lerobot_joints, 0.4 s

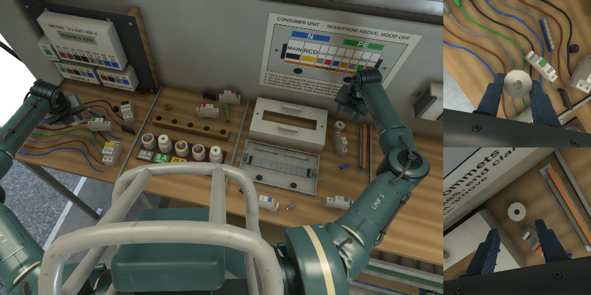R joints 88 58 -95 52 -94 75 -141, 554 -561 116, 14 -13 -98, -69 -72 0, 49. L joints 98 43 -107 64 86 -68 46, 642 371 155, 32 13 -94, 38 -92 0, 35. Torso joints 382. Base. Camera -1 -48 943, 50 -6 -86, -14 -99 -1
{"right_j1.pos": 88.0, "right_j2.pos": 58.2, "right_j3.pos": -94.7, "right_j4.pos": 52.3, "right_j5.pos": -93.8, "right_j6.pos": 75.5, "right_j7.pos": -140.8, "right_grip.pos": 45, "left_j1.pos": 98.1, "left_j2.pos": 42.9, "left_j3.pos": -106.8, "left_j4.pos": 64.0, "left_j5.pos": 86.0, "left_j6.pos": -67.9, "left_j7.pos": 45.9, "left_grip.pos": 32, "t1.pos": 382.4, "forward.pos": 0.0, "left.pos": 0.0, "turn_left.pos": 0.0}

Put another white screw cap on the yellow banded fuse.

{"right_j1.pos": 86.0, "right_j2.pos": 57.3, "right_j3.pos": -94.8, "right_j4.pos": 50.2, "right_j5.pos": -93.8, "right_j6.pos": 73.1, "right_j7.pos": -140.8, "right_grip.pos": 45, "left_j1.pos": 98.1, "left_j2.pos": 42.8, "left_j3.pos": -106.8, "left_j4.pos": 64.0, "left_j5.pos": 86.0, "left_j6.pos": -67.9, "left_j7.pos": 45.9, "left_grip.pos": 0, "t1.pos": 382.4, "forward.pos": 0.0, "left.pos": 0.0, "turn_left.pos": 0.0}
